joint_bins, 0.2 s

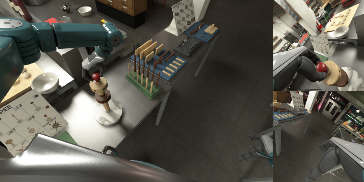R joints -5 76 -40 122 6 -53 104, 329 -378 282, 9 15 -98, 87 -49 0, 96, tips 15 -12 123, 21 106 124, 4 106 125. L joints 81 34 -100 75 80 -110 170, 445 323 382, -1 0 -100, 62 -78 0, 33, tips 15 -21 125, 21 -69 126, 4 -68 126. Torso joints 609. Base. Camera 83 20 857, 56 16 -81, 27 -96 0

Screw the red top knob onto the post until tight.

128 128 128 128 128 128 128 255 128 128 128 128 128 128 128 128 128 128 129 128 130 127 128 127 42 129 118 124 127 134 125 128 131 127 128 128 128 128
